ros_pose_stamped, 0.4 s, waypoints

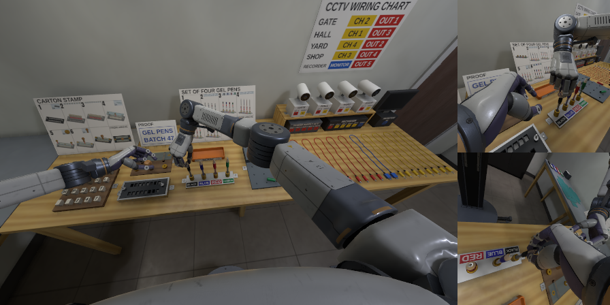R 543 120 138, 0 0 -100, -77 63 0, 3, tips 16 38 124, 24 56 125, 6 56 125, -9 40 61, -21 40 55. L 533 249 175, 3 -73 -68, -92 24 -30, 10, tips 15 -29 124, 15 -64 125, 7 -44 74, -10 -40 66, -21 -39 60. Base. Head -7 49. Camera 128 -9 656, 66 -8 -75, -12 -99 0
right_pose: {position: {x: 0.5431, y: 0.1204, z: 0.1375}, orientation: {x: -0.429, y: 0.903, z: -0.002, w: 0.001}}
right_gripper: {position: 0.0028}
right_thumb: {thumb_x: 0.0156, thumb_y: 0.0383, thumb_z: 0.1236}
right_index: {index_x: 0.0238, index_y: 0.0557, index_z: 0.1249}
right_middle: {middle_x: 0.0064, middle_y: 0.0564, middle_z: 0.1249}
right_ring: {ring_x: -0.0094, ring_y: 0.0399, ring_z: 0.0612}
right_little: {little_x: -0.0208, little_y: 0.0402, little_z: 0.0548}
left_pose: {position: {x: 0.5333, y: 0.2494, z: 0.1747}, orientation: {x: 0.513, y: -0.760, z: 0.340, w: 0.210}}
left_gripper: {position: 0.0100}
left_thumb: {thumb_x: 0.0152, thumb_y: -0.0290, thumb_z: 0.1240}
left_index: {index_x: 0.0154, index_y: -0.0643, index_z: 0.1249}
left_middle: {middle_x: 0.0065, middle_y: -0.0437, middle_z: 0.0741}
left_ring: {ring_x: -0.0099, ring_y: -0.0401, ring_z: 0.0660}
left_little: {little_x: -0.0210, little_y: -0.0390, little_z: 0.0595}
base: {forward: 0.0000, left: 0.0000, turn_left: 0.000}
head: {pan: -0.120, tilt: 0.849}

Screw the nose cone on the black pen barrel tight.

right_pose: {position: {x: 0.5435, y: 0.1186, z: 0.1378}, orientation: {x: -0.106, y: 0.994, z: -0.001, w: 0.001}}
right_gripper: {position: 0.0000}
right_thumb: {thumb_x: 0.0174, thumb_y: 0.0536, thumb_z: 0.1176}
right_index: {index_x: 0.0217, index_y: 0.0465, index_z: 0.1220}
right_middle: {middle_x: 0.0052, middle_y: 0.0470, middle_z: 0.1202}
right_ring: {ring_x: -0.0103, ring_y: 0.0409, ring_z: 0.0575}
right_little: {little_x: -0.0211, little_y: 0.0410, little_z: 0.0515}
left_pose: {position: {x: 0.5326, y: 0.2491, z: 0.1747}, orientation: {x: 0.511, y: -0.763, z: 0.340, w: 0.204}}
left_gripper: {position: 0.0102}
left_thumb: {thumb_x: 0.0152, thumb_y: -0.0285, thumb_z: 0.1240}
left_index: {index_x: 0.0153, index_y: -0.0644, index_z: 0.1248}
left_middle: {middle_x: 0.0064, middle_y: -0.0436, middle_z: 0.0734}
left_little: {little_x: -0.0207, little_y: -0.0390, little_z: 0.0596}
base: {forward: 0.0000, left: -0.0001, turn_left: 0.000}
